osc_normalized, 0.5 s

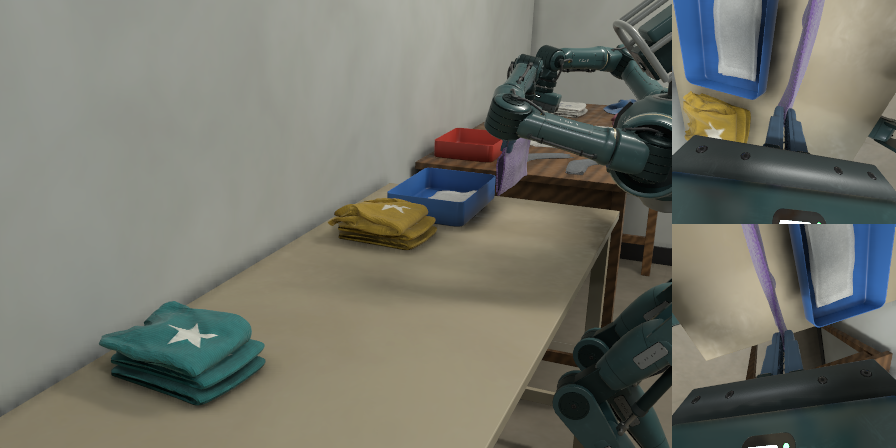R 409 -210 218, 20 4 -98, 98 -2 20, 4. L 415 1 217, 20 -6 -98, -98 3 -20, 4. Base. Camera -108 2088 676, 41 -86 -30, -90 -44 0

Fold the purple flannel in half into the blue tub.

[0.459, -0.005, 0.043, -0.001, -0.093, 0.030, 1.00, 0.431, -0.018, 0.041, 0.004, -0.093, 0.024, 1.00, 0.000, 0.000, 0.000]
